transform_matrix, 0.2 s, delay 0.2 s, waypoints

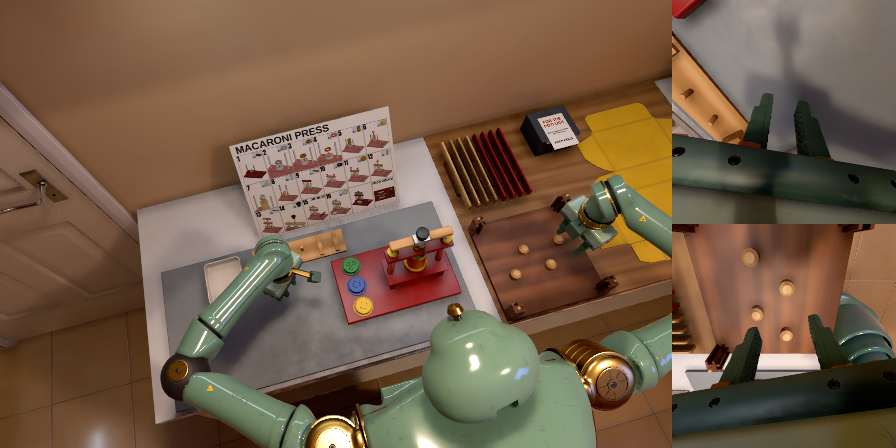R 385 -407 182, 0 0 -100, -97 -23 0, 50. L 488 272 94, 0 -1 -100, -74 68 -1, 24. Base. Camera 75 193 1240, 43 -6 -90, -26 -96 -5
right matrix: 0.226 -0.974 0.000 0.385 -0.974 -0.226 0.004 -0.407 -0.004 -0.001 -1.000 0.182; gripper: 0.050
left matrix: -0.678 -0.735 0.000 0.488 -0.735 0.678 -0.008 0.272 0.006 -0.005 -1.000 0.094; gripper: 0.024
base: 0.000 0.000 0.000

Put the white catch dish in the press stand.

right matrix: 0.219 -0.976 -0.005 0.385 -0.976 -0.219 0.007 -0.407 -0.008 0.003 -1.000 0.182
left matrix: -0.488 -0.873 -0.003 0.495 -0.873 0.488 0.000 0.320 0.002 0.003 -1.000 0.094
